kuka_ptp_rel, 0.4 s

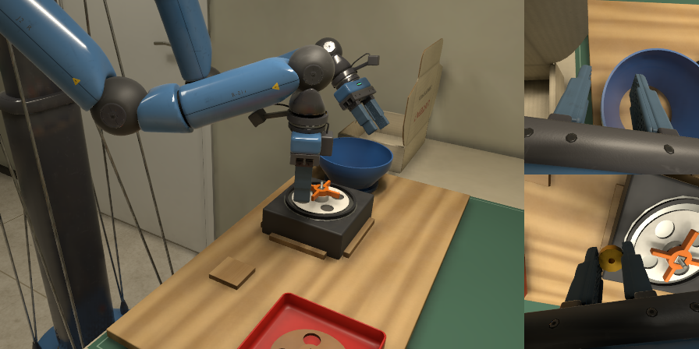R joints -35 34 76 0 -109 6, 527 93 146, 0 0 -100, -48 88 0, 25. L joints 48 8 102 39 -81 127, 508 487 148, 73 -11 -67, -15 -99 0, 45. Torso joints 767. Base. Camera 882 -565 557, -50 74 -46, 82 57 2

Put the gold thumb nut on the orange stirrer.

R: PTP_REL {A1 -4.93, A2 5.83, A3 -9.79, A4 0.15, A5 3.91, A6 -11.08}
R: GRIP(0.0)
L: PTP_REL {A1 -0.02, A2 -0.06, A3 0.12, A4 -0.02, A5 -0.02, A6 0.04}
